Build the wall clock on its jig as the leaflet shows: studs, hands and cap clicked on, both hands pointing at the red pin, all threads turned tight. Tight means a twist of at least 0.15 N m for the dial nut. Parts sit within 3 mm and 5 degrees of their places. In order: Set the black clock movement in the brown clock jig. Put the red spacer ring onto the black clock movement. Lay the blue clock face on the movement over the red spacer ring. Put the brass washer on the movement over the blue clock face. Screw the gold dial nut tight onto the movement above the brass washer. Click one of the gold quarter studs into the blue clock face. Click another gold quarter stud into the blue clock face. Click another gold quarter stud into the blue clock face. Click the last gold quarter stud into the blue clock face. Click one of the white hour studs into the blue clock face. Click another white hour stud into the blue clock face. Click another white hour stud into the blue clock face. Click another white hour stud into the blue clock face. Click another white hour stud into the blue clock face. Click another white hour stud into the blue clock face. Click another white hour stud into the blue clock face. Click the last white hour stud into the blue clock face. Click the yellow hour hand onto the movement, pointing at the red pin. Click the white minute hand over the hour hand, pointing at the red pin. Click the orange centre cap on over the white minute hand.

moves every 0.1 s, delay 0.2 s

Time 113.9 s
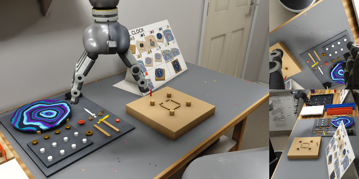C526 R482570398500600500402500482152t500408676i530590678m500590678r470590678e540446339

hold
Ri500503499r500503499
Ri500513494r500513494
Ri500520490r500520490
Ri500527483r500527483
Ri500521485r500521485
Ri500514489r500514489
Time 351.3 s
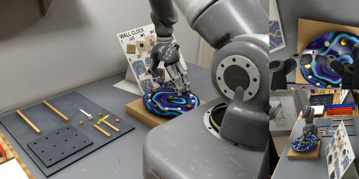C526 R529608482504600496574495432005t500484658i530594677m500512660r470595676e506479409

R500504500
R500504500500500499500
R500504500499500499500
R499506500498500498500
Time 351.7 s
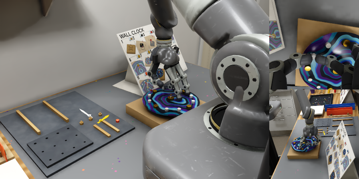C526 R529610483504600496573495432005t500484658i530594677m500512660r470595676e505480410

R500508500497501497500
R499510500498500497500
R500512500498500499500
R500511500499500500500
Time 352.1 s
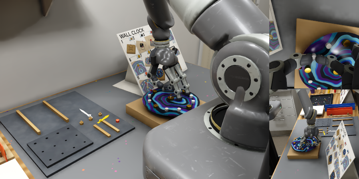C526 R529612483508599493573489432005t500484657i530595676m500513660r470595676e503483411

hold
R500506499
R500502499501500502500
R500500499502500503500
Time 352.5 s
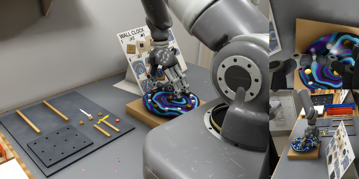C526 R529612483510599492573488433006t500485657i530595676m500514659r470595676e502485412

R500499499
R500500500501500502500
hold
hold
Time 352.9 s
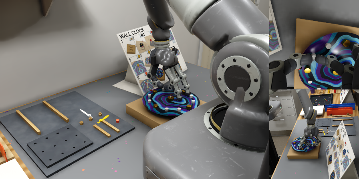C526 R529612483508599493573490432005t500484658i530595676m500513660r470595676e503484411

Rt500503499m500496498
Rt500499500i500499500m500500499
Rt500498500i500499500m500502500
Rt500497500i500500501m500503500
Rt500497500i500500501m500504500
Ri500499500
Ri500500499
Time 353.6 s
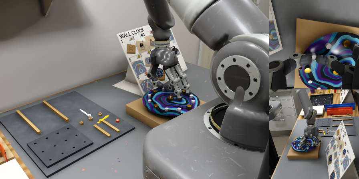C526 R529612483507600493573490432008t500483658i530596676m500514660r470596676e503483411

hold
R500497500i500499501e504494499
R500491499i500498501e505491496
R492486495501504501500i500504498r500505498
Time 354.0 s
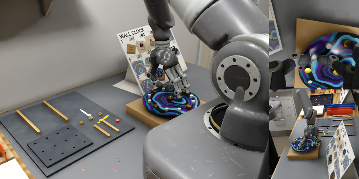C526 R529612483507600493573490432013t500481658i530596675m500517660r470596676e503483411

R478484487501511500500i500516491r500515492
R464490479501518500500i500520489r500517490
R454502473500524500500i500519488r500516490
R449511470500526500500i500513490r500514490
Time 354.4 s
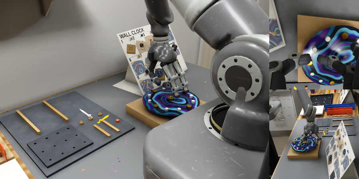C526 R522606479505600494565492424013t500481658i530605671m500517660r470605671e499478404

R448514470500526500500r500511491
R448514469501527500500i500505496r500508494
R448515469501527500500i500505496
R449515470501526501500i500505496
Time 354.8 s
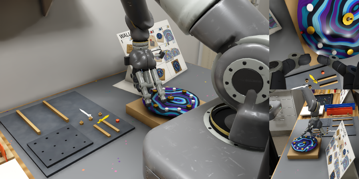C526 R503610467503600493535493407013t500481658i530619662m500517660r470620661e488480395

R451515470500525501500
R456512474500522500500
R465510479500517500500e473520470
R475507485501513500500e476521472
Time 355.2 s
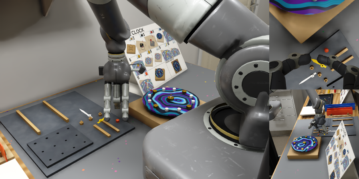C526 R480616454500600494495494400013t500481658i530624658m500517660r470625657e475485382

R484505490501508501500e484516480
R491503495500505501500e490511488
R495501498e493509493
R497501499e496506495
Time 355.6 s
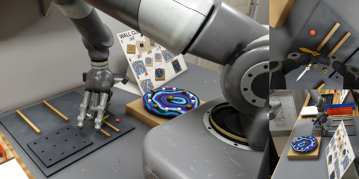C526 R468619447499600495474495403013t500481658i530625657m500517660r470624657e465493370

R499500499500500500500
hold
hold
hold
